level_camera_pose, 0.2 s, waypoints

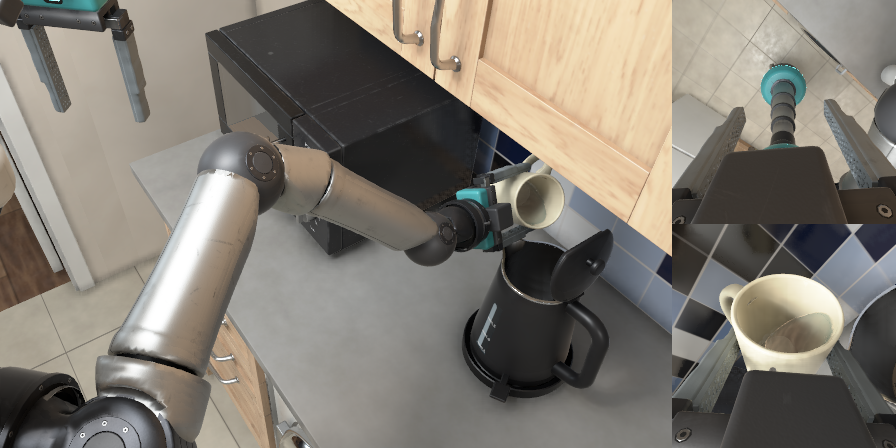R 278 673 703, 72 29 63, 17 80 -57, 78. L -252 408 573, 0 100 0, 98 0 -20, 80. Camera 1861, 0 72 69, 100 1 0
R569668426572529563517580443078 L437602393500600500598500480080

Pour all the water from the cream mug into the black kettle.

R569668425571519568511592462068
